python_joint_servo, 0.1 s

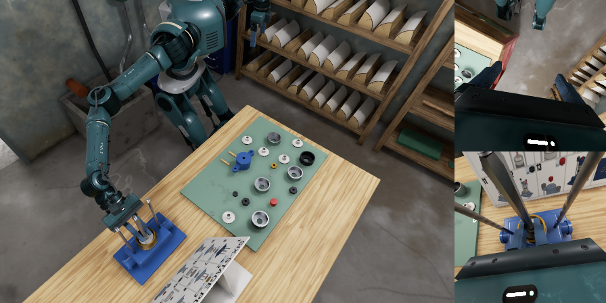R joints 118 116 -116 58 -60 51 -58, 258 -804 101, 73 -16 -67, -22 -98 0, 16. L joints 110 36 -77 130 -62 98 -82, 271 98 273, 0 0 -100, 0 100 0, 110. Torso joints 384. Base. Camera 599 -1000 937, -23 56 -79, 91 41 2
right.servo_j([2.051, 2.018, -2.017, 1.014, -1.050, 0.893, -1.019])
right.gripper.move(0.016)
left.servo_j([1.913, 0.620, -1.344, 2.270, -1.079, 1.703, -1.426])
left.gripper.move(0.110)
torso.move(0.384)
base.move(0.000, 0.000, 0.000)

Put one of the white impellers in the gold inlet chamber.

right.servo_j([2.054, 2.018, -2.022, 1.012, -1.049, 0.893, -1.022])
right.gripper.move(0.013)
left.servo_j([1.914, 0.619, -1.344, 2.270, -1.078, 1.703, -1.425])
